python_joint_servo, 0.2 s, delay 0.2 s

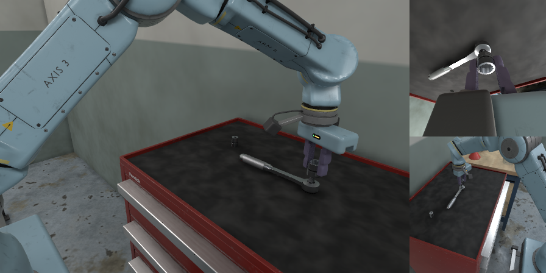R joints 15 39 -12 79 -14 73 -29, 604 -229 62, 0 -3 -100, -33 -94 3, 26. Torso joints 523. Camera 121 -428 320, 63 67 -39, 73 -68 1
arm.servo_j([0.264, 0.679, -0.212, 1.377, -0.236, 1.279, -0.504])
arm.gripper.move(0.026)
torso.move(0.523)

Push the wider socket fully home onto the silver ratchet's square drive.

arm.servo_j([0.253, 0.682, -0.218, 1.384, -0.235, 1.268, -0.481])
arm.gripper.move(0.000)
